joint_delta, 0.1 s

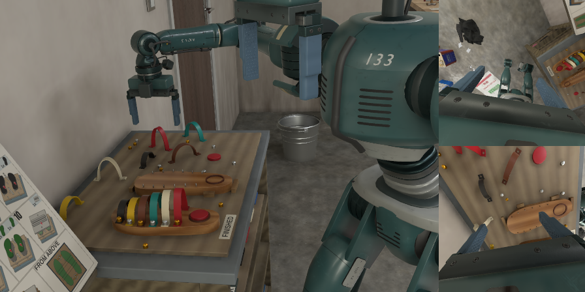R joints 86 105 -83 104 -89 94 -45, 285 -561 174, -1 -1 -100, -69 72 1, 110. L joints 149 31 -116 91 -41 98 -128, 390 146 444, 0 0 -100, 0 -100 0, 110. Torso joints 365. Base. Camera 745 638 605, -44 -81 -38, -86 50 -7

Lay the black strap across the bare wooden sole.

R495498492485498488487460 L500499500500500500500500 B500500500
